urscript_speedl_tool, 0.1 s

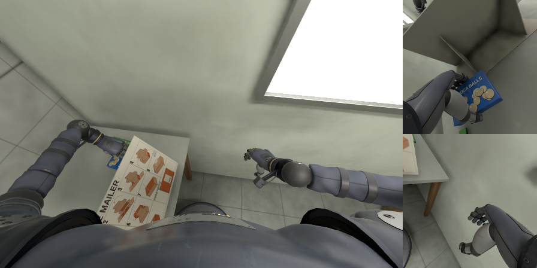R 220 600 211, -1 100 0, -34 0 94, 60, tips 15 10 124, 21 85 125, 4 84 125, -12 85 121, -27 83 111. L -407 676 285, -1 100 0, -96 -1 28, 81, tips 16 0 125, 21 -98 126, 4 -95 125, -12 -95 122, -27 -93 108. Base. Head 0 58. Camera 765, 0 85 53, 100 0 0

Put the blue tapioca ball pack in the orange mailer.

speedl(in_tool([0.000, 0.000, 0.000, 0.00, 0.00, 0.00]), a=5) # right
rq_move(96) # right
set_thumb([0.000, 0.000, 0.000]) # right
set_index([0.000, 0.000, 0.000]) # right
set_middle([0.000, 0.000, 0.000]) # right
set_ring([0.000, 0.000, 0.000]) # right
set_little([0.000, 0.000, 0.000]) # right
speedl(in_tool([-0.089, -0.016, -0.165, -0.01, 0.01, -0.70]), a=5) # left
rq_move(78) # left
set_thumb([-0.013, 0.008, -0.006]) # left
set_index([0.000, 0.000, 0.000]) # left
set_middle([0.000, 0.000, 0.000]) # left
set_ring([0.000, 0.000, 0.000]) # left
set_little([0.000, 0.000, 0.000]) # left
set_base([0.000, 0.000, 0.00])
set_head([0.00, 0.00])
